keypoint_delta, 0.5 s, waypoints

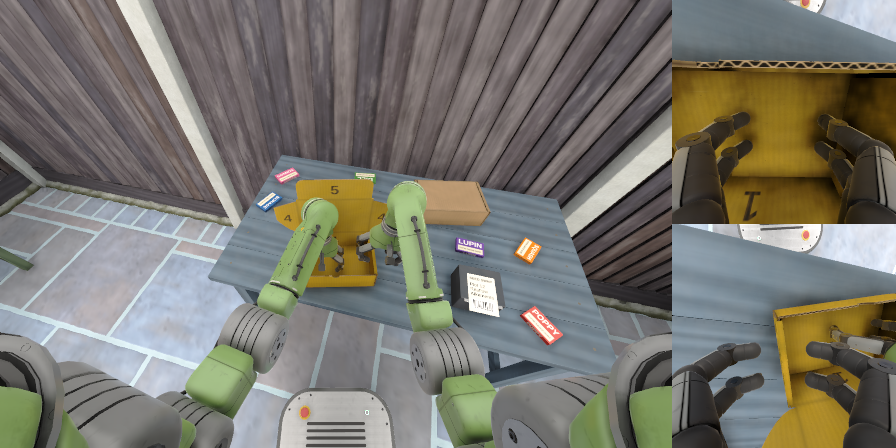R 120 658 387, -14 99 3, -99 -14 7, 44, tips 19 -30 131, 18 30 131, -18 30 130, -18 -30 131. L -41 746 412, 0 100 0, -100 0 -1, 75, tips 18 45 147, 18 -46 147, -18 -46 147, -18 45 146. Base. Head 0 52. Camera 1549, 0 79 61, 100 0 0

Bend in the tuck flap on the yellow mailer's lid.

R517386506494501490529493579t500499501i500499500m500501501r500500501 L501522494495500501504500501t500501500i500501500m500500500r500501500 B500500500
